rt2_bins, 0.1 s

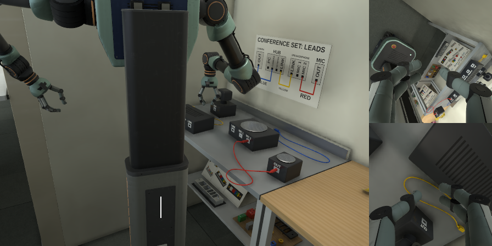R 407 -394 131, 0 0 -100, 46 89 0, 28, tips 0 -23 145, 12 22 147, -12 22 147. L 375 345 178, 13 -57 -81, 59 -62 52, 30, tips 0 24 146, 12 -23 147, -12 -23 147. Base. Camera -922 165 608, 88 -28 -39, -29 -96 3

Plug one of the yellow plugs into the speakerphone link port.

0 128 128 128 128 128 128 199 128 128 128 128 128 128 128 128 128 128 128 128 128 128 128 194 128 128 128 128 128 128 128 128 128 140 124 137
